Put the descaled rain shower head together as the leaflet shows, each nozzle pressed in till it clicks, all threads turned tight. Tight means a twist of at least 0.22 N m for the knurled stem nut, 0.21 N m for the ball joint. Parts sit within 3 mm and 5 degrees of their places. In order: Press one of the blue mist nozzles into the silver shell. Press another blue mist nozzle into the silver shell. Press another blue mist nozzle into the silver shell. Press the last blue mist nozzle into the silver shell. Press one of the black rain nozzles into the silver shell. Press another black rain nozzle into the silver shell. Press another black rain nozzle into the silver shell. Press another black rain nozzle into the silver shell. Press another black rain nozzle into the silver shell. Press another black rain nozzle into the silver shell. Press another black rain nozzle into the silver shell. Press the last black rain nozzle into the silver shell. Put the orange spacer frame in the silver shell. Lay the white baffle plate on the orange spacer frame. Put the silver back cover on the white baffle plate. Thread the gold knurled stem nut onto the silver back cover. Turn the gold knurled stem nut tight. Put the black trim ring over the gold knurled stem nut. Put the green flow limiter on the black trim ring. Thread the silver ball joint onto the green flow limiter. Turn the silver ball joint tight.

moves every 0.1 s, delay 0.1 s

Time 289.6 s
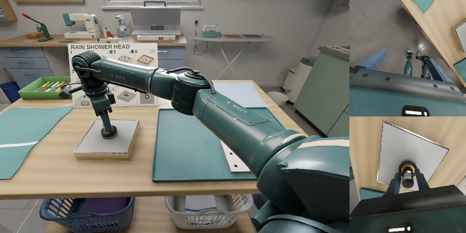C536 R442594359501600501441499581038e509547329 L386553282500600500583500556110e378517210 E465536

R500500500500440501500
R500500501500440500500
R500500500500440500500
R500500500500441500500
R500500500500440500500
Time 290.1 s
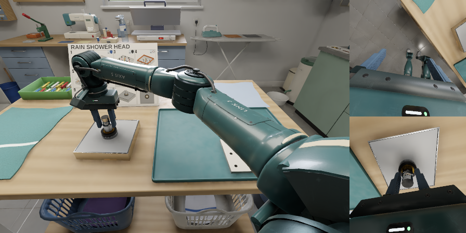C536 R442594359501600501401501486038e510546329 L386553282500600500583500556110e378517210 E465536

R500500500500440500500
R500500500499440500500
R500500500499440500500
R500500500500440501500
R500500500500440501500
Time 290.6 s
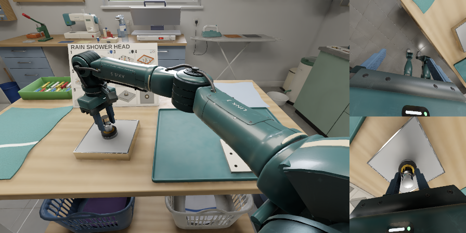C536 R442594359501600501465501406038e509545329 L386553282500600500583500556110e378517210 E465536

R500500500500440500500
R500500500500440500500
R500500500500441500500
R500500501500440500500
R500500500499440500500
